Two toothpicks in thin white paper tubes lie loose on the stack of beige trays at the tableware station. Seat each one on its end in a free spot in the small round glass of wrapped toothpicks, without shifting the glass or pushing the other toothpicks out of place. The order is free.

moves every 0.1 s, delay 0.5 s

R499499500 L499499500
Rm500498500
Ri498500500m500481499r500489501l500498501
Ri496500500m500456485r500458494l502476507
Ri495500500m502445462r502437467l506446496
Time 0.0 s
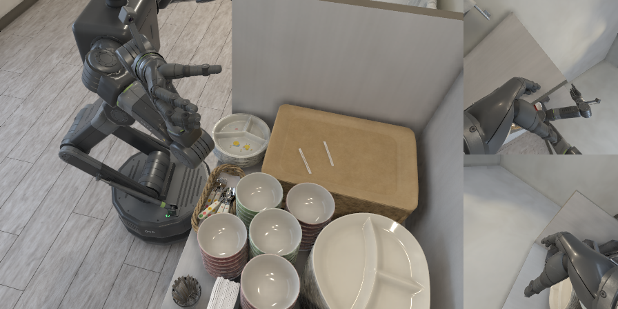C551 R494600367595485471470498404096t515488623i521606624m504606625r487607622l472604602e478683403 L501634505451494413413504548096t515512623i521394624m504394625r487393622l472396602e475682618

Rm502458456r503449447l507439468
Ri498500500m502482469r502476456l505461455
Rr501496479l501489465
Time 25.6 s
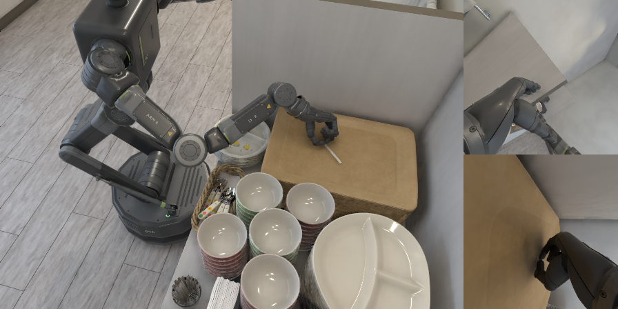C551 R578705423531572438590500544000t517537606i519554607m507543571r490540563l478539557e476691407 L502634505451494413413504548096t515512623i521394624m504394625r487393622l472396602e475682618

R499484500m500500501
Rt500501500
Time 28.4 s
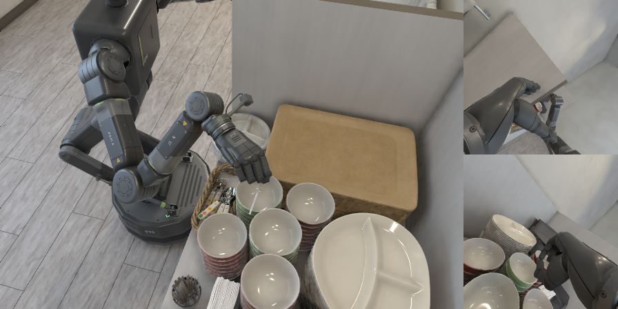C551 R519666358535582455542443429000t518537607i519553608m507543571r490540563l478539557e439697381 L501634505451494413413504548096t515512623i521394624m504394625r487393622l472396602e475682618

R463512464512521485500e494512508
R463516465512521485500e496514511
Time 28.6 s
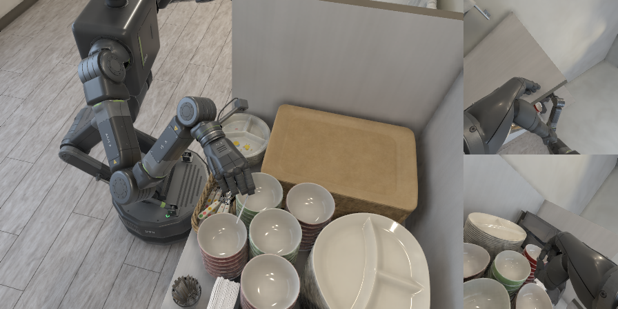C551 R511666351537582457525446420000t518537607i519553608m507543571r490540563l478539557e437700382 L501634505451494413413504548096t515512623i521394624m504394625r487393622l472396602e475682618

R464524467512521486500e496516513
R466531469512521486500e496518516
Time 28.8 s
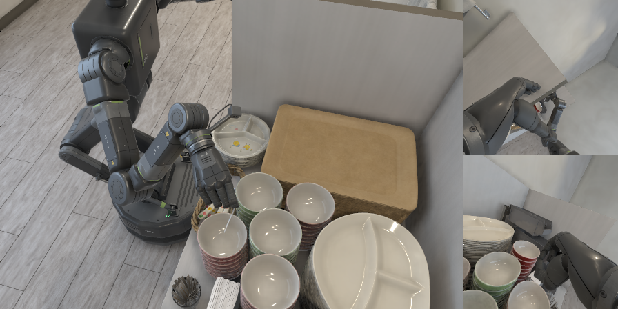C551 R504667344540581458506452413000t518537607i519553608m507543571r490540563l478539557e435702383 L501634505451494413413504548096t515512623i521394624m504394625r487393622l472396602e475682618

R471538473511519487500e496520519
R477541479509516489500e497520520
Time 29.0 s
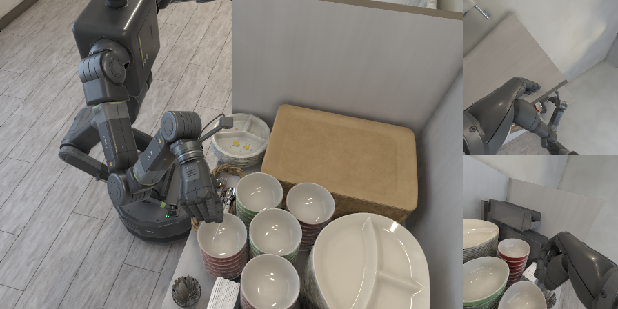C551 R497669336543580459488460409000t518537607i519553608m507543571r490540563l478539557e434705385 L501634505451494413413504548096t515512623i521394624m504394625r487393622l472396602e475682618

R485540486507513491500e498518520
R491534492505510493500e498514517
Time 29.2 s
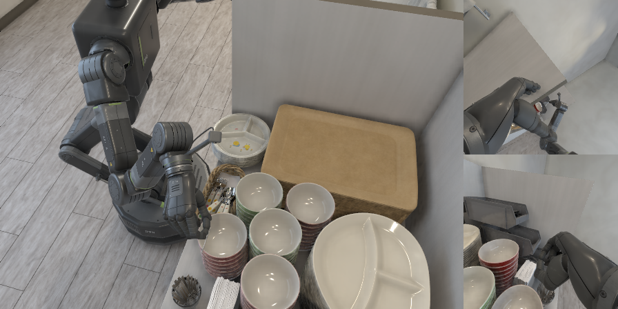C551 R489673329545579459471470409000t518537607i519553608m507543571r490540563l478539557e433708387 L501634505451494413413504548096t515512623i521394624m504394625r487393622l472396602e475682618

R495524496503506496500
R497515498502504498500
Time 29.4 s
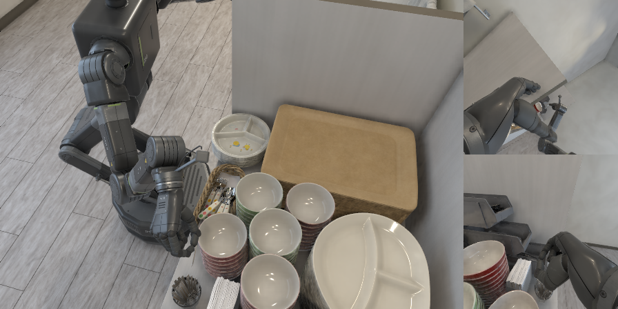C551 R483681323547578459456481412000t518537607i519553608m507543571r490540563l478539557e432712391 L501634505451494413413504548096t515512623i521394624m504394625r487393622l472396602e475681618

R499506500
hold
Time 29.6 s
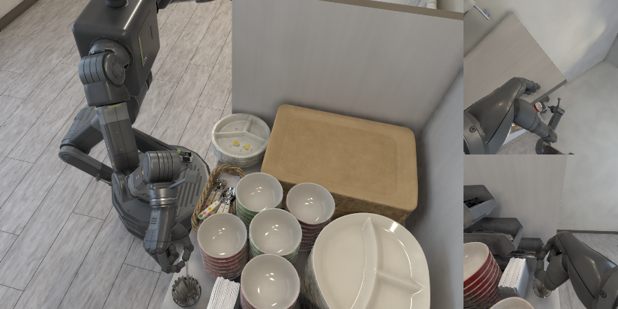C551 R479689320549577459447489416000t518537607i519553608m507543571r490540563l478539557e431716395 L501634505451494413413504548096t515512623i521394624m504394625r487393622l472396602e475682618

hold
hold
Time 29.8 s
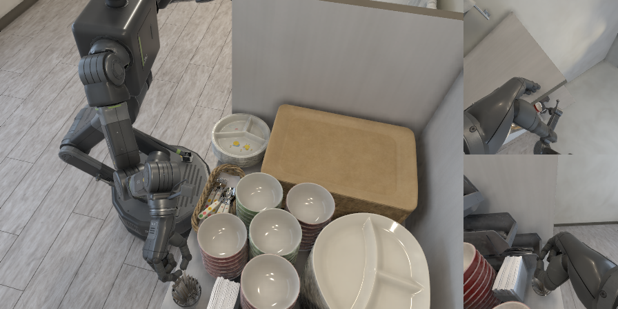C551 R478695318550576459443493418000t518537607i519553608m507543571r490540563l478539557e431718398 L501634505451494413413504548096t515512623i521394624m504394625r487393622l472396602e475682618

hold
R501499501
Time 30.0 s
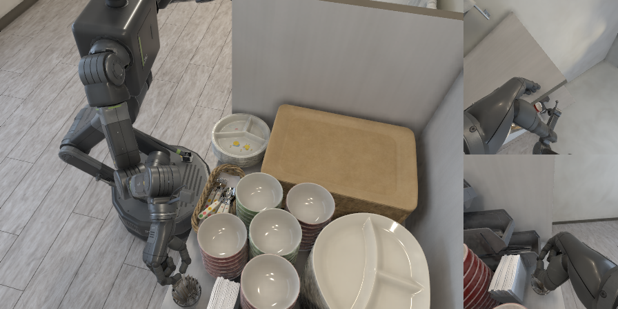C551 R478697318550576459441494419000t518537607i519553608m507543571r490540563l478539557e431719399 L501634505451494413413504548096t515512623i521394624m504394625r487393622l472396602e475682618

hold
R501499501
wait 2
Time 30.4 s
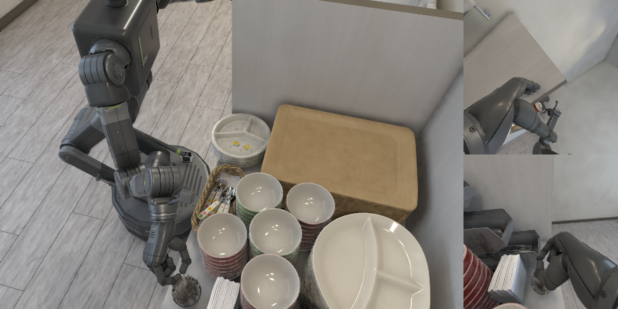C551 R478697318549576459441494419000t518537607i519553608m507543571r490540563l478539557e431719399 L501634505451494413413504548096t515512623i521394624m504394625r487393622l472396602e475682618

R500499501
R500500501
R501505501501500500500
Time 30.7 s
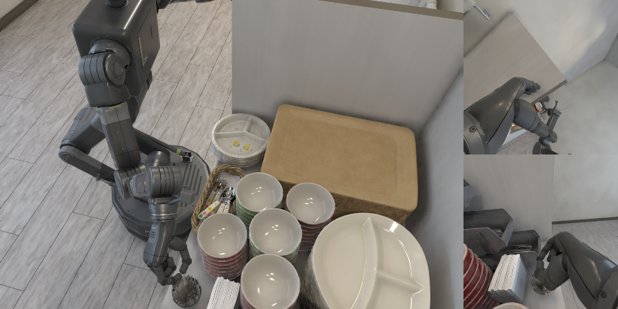C551 R478697318549576459441494419000t518537607i519553608m507543571r490540563l478539557e431719399 L501634505451494413413504548096t515512623i521394624m504394625r487393622l472396602e475682618

R502511501502500500500
R502518501503500500500
R501522501
R500524501
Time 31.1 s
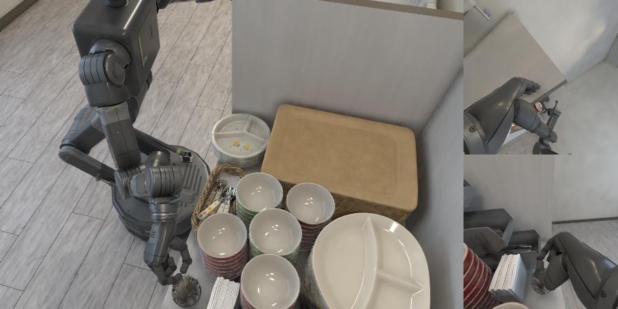C551 R478697318549576459441494419000t518537607i519553608m507543571r490540563l478539557e431719399 L501634505451494413413504548096t515512623i521394624m504394625r487393622l472396602e475682618

R500524501
R500521500
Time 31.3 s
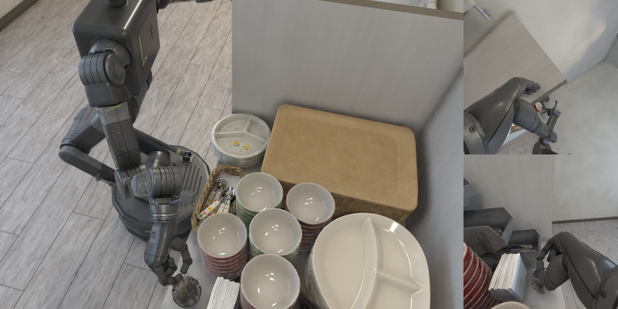C551 R479699319549577460441495419000t518537607i519553608m507543571r490540563l478539557e431719399 L501634505451494413413504548096t515512623i521394624m504394625r487393622l472396602e475682618

R500518500
R499516500e492505506
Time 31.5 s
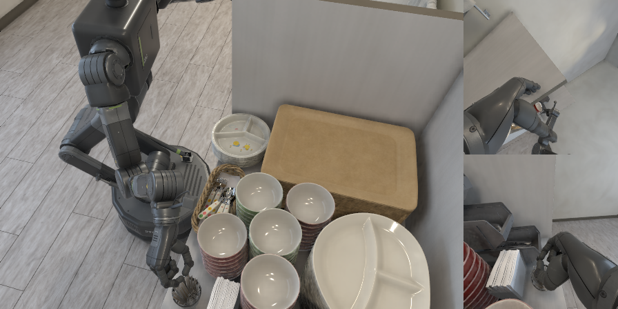C551 R479704319549578461441497419000t518537607i519553608m507543571r490540563l478539557e431721401 L501634505451494413413504548096t515512623i521394624m504394625r487393622l472396602e475682618

R500515501
R500512501
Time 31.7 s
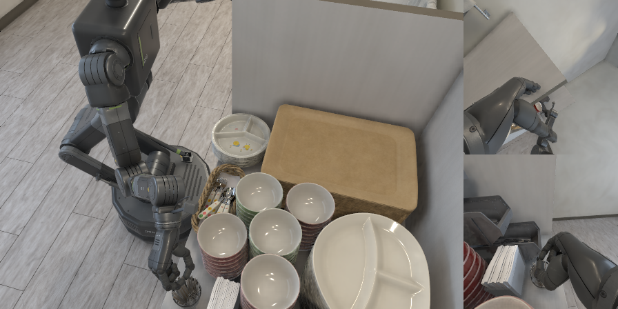C551 R479709319549578461441497419000t518537607i519553608m507543571r490540563l478539557e429723404 L501634505451494413413504548096t515512623i521394624m504394625r487393622l472396602e475682618

R500510501
R500505500
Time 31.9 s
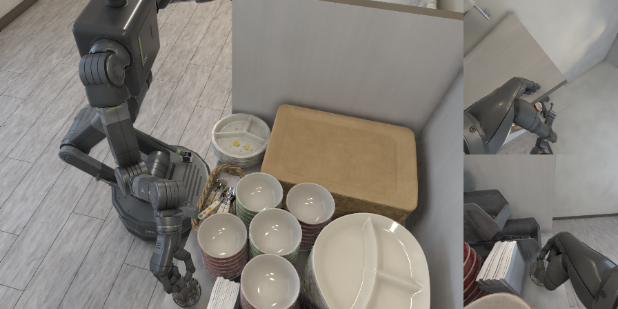C551 R479713319549578461441497419000t518537607i519553608m507543571r490540563l478539557e428724406 L501634505451494413413504548096t515512623i521394624m504394625r487393622l472396602e475682618

hold
hold
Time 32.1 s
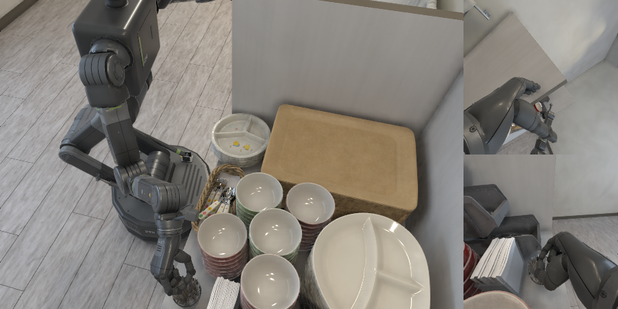C551 R479716319549578461441497419000t518537607i519553608m507543571r490540563l478539557e427725407 L501634505451494413413504548096t515512623i521394624m504394625r487393622l472396602e475682618

R500499501
hold
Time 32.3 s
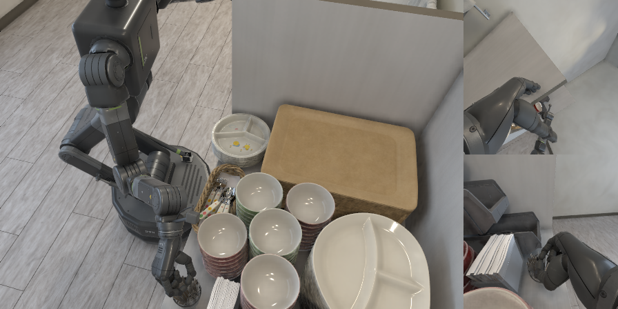C551 R479719319549578461441497419000t518537607i519553608m507543571r490540563l478539557e426726408 L501634505451494413413504548096t515512623i521394624m504394625r487393622l472396602e475682618

hold
Ri500499499
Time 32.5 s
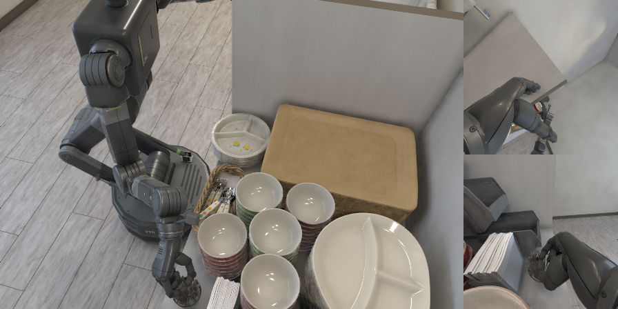C551 R479719319549578461441497419000t518537607i519553608m507543571r490540563l478539557e426726408 L501634505451494413413504548096t515512623i521394624m504394625r487393622l472396602e475682618

Ri500499500
Rt500499500i500501500
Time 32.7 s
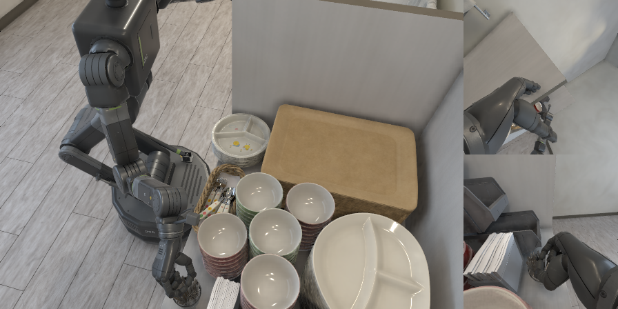C551 R479719319549578461441497419000t518537607i519553608m507543571r490540563l478539557e426726408 L501634505451494413413504548096t515512623i521394624m504394625r487393622l472396602e475682618

Rt500498500i500502500
Rt500497500i500503500
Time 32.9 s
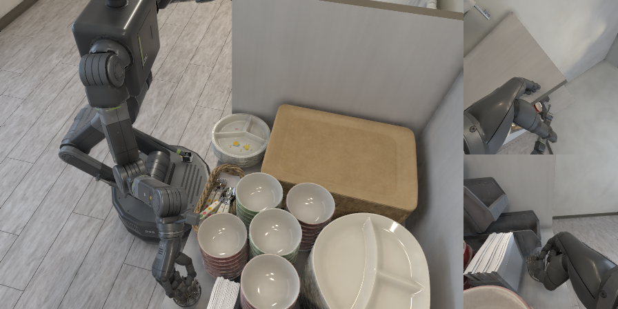C551 R479719319549578461441497419000t518537607i519553608m507543571r490540563l478539557e426726409 L501634505451494413413504548096t515512623i521394624m504394625r487393622l472396602e475682618

Rt500493501i499509500m500500501r500500501l500500501
Rt499489501i498513500m500500502r500500502l500500502
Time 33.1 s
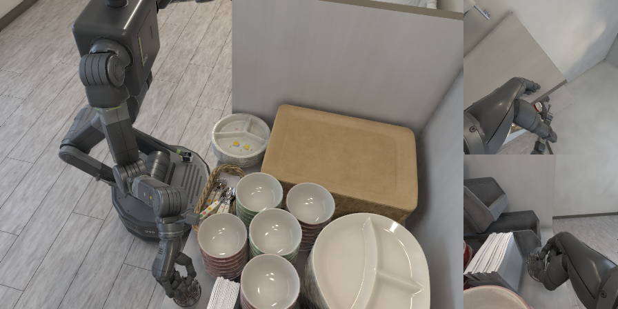C551 R479719319549578461441497419000t518537607i519553608m507543571r490540563l478539557e426726409 L501634505451494413413504548096t515512623i521394624m504394625r487393622l472396602e475682618

Rt499490499i498513499
Ri499508500m500500502r500500502
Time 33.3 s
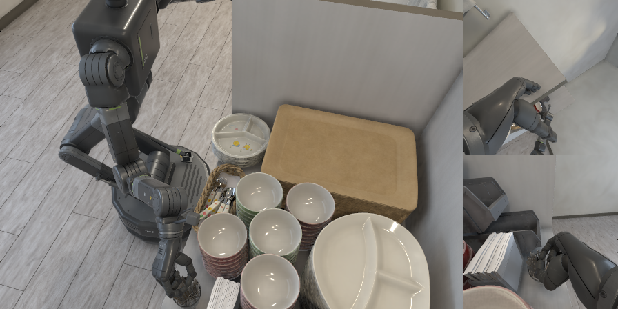C551 R479719319549578461441497419000t518537607i519554608m507543571r490540563l478539557e426726409 L501634505451494413413504548096t515512623i521394624m504394625r487393622l472396602e475682618

Rt500497499l501500501
R500498500
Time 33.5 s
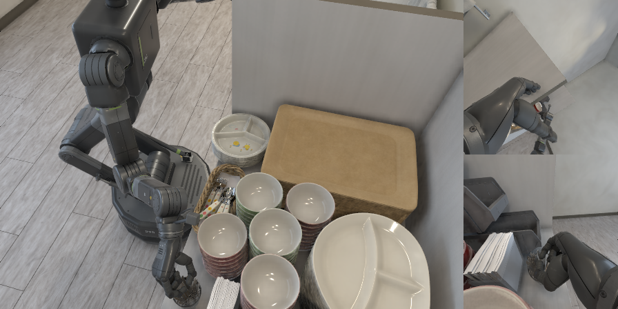C551 R479719319549578461441497419001t518534607i519557608m507543571r490540563l478539557e426726409 L501634505451494413413504548096t515512623i521394624m504394625r487393622l472396602e475682618

R500496500
R500494500
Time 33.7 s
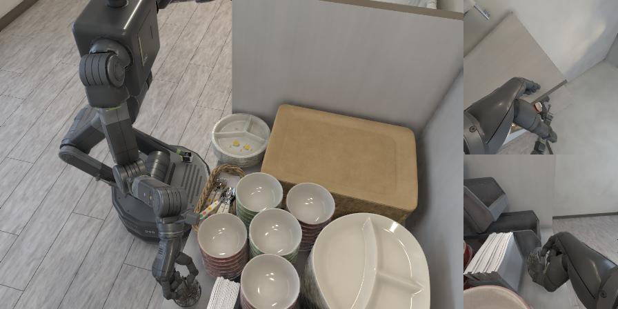C551 R479719319549578461441497419013t517527607i517567608m507543573r490540565l478539559e426726409 L501634505451494413413504548096t515512623i521394624m504394625r487393622l472396602e475682618

R500488501
R500482501
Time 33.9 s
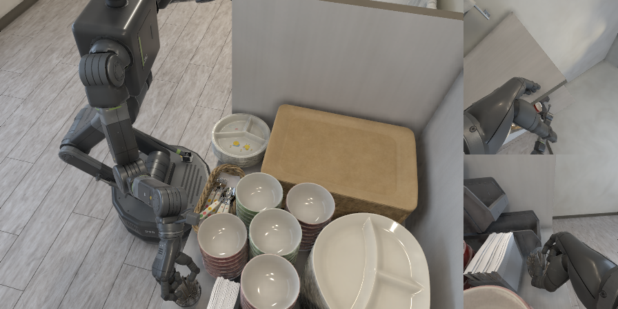C551 R479719319549578461441497419017t517524606i517570608m507543574r490540566l478539559e426726409 L501634505451494413413504548096t515512623i521394624m504394625r487393622l472396602e475682618

R499476502500499500500
R496472503
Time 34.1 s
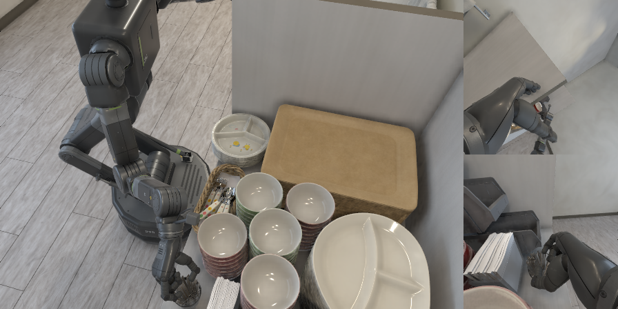C551 R479719319549578461441497419018t517524606i517570608m507543574r490540566l479539559e426726408 L501634505451494413413504548096t515512623i521394624m504394625r487393622l472396602e475682618

R492471506e501493489
R488471510e498494490
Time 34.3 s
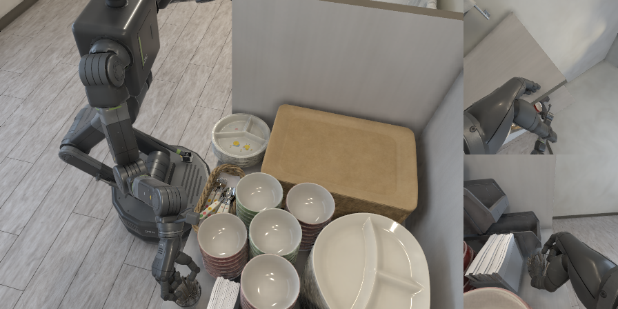C551 R479717319549578461441497419018t517524606i517570608m507543574r490540566l479539559e427725408 L501634505451494413413504548096t515512623i521394624m504394625r487393622l472396602e475682618

R484475514
R481479516
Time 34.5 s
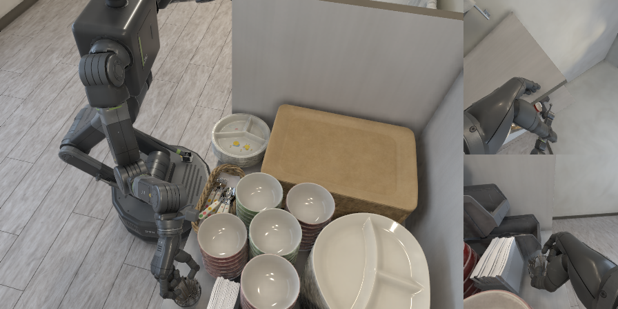C551 R479713319549578461442497419018t517524606i517570608m507543574r490540566l479539559e428724406 L501634505451494413413504548096t515512623i521394624m504394625r487393622l472396602e475682618

R481483515
R483487514
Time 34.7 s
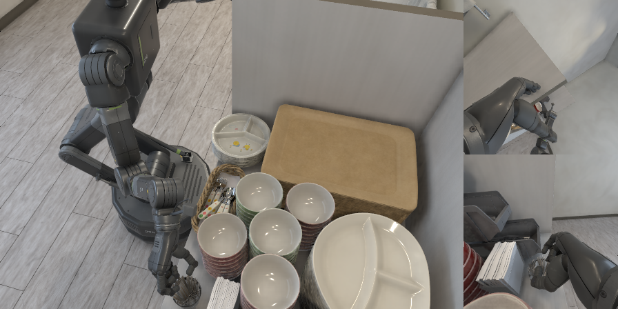C551 R478707320550578461442497419018t517524606i517570608m507543574r490540566l479539559e429723404 L501634505451494413413504548096t515512623i521394624m504394625r487393622l472396602e475682618

R486492511
R491496508
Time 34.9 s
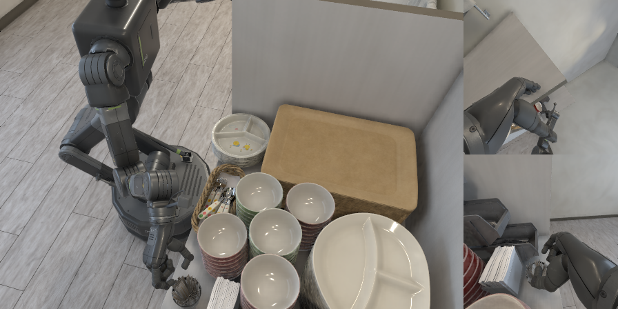C551 R474702322550578461442497419018t517524606i517570608m507543574r490540566l479539559e428722403 L501634505451494413413504548096t515512623i521394624m504394625r487393622l472396602e475682618

R495498504
hold
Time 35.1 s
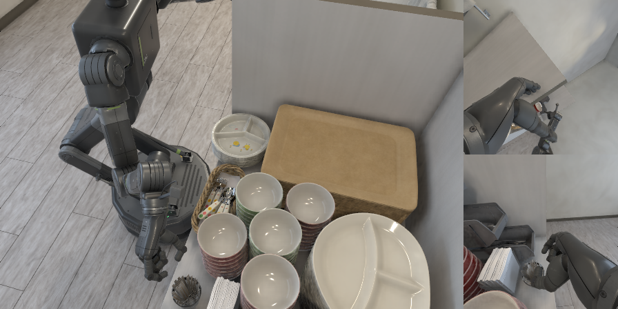C551 R470698326550578461442497419018t517524606i517570608m507543574r490540566l479539559e427722403 L501634505451494413413504548096t515512623i521394624m504394625r487393622l472396602e475682618

hold
hold
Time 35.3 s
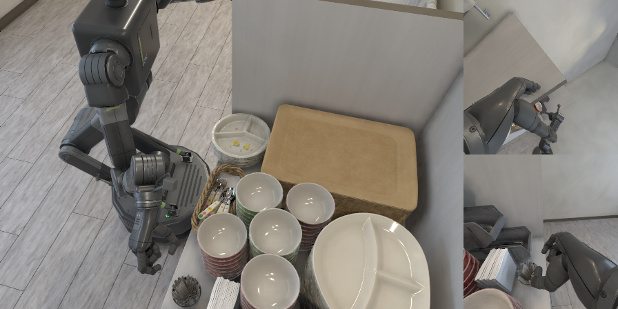C551 R467696328550578461442497419018t517524606i517570608m507543574r490540566l479539559e426723403 L501634505451494413413504548096t515512623i521394624m504394625r487393622l472396602e475682618

hold
hold
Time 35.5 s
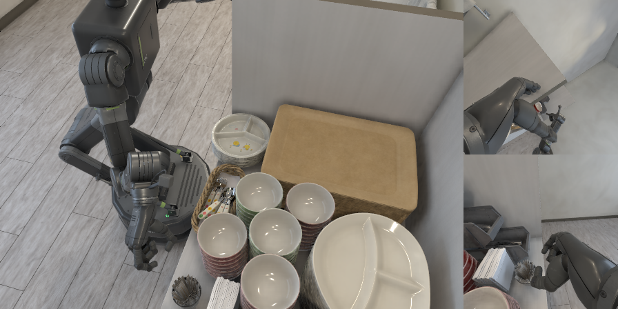C551 R466696329550578461442497419018t517524606i517570608m507543574r490540566l479539559e425723403 L501634505451494413413504548096t515512623i521394624m504394625r487393622l472396602e475682618

hold
hold
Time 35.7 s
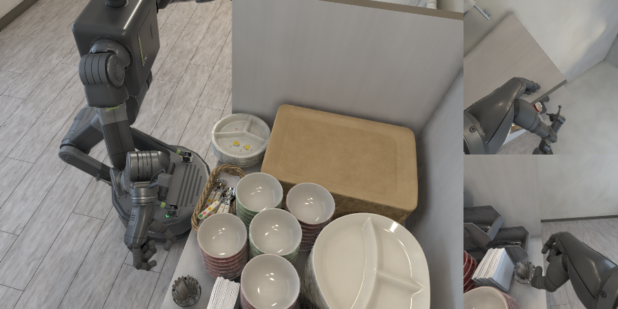C551 R466696329550578461442497419018t517524606i517570608m507543574r490540566l479539559e425723403 L501634505451494413413504548096t515512623i521394624m504394625r487393622l472396602e475682618

hold
hold
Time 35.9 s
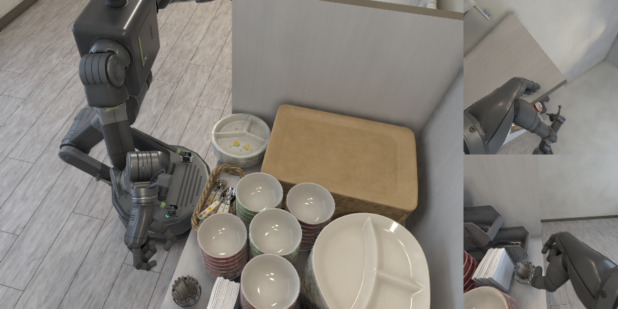C551 R466696329550578461442497419018t517524606i517570608m507543574r490540566l479539559e425723403 L501634505451494413413504548096t515512623i521394624m504394625r487393622l472396602e475682618

hold
hold
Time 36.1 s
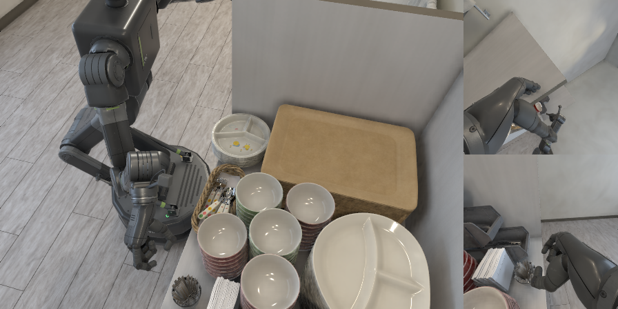C551 R466696329550578461442497419018t517524606i517570608m507543574r490540566l479539559e425723403 L501634505451494413413504548096t515512623i521394624m504394625r487393622l472396602e475682618

hold
hold
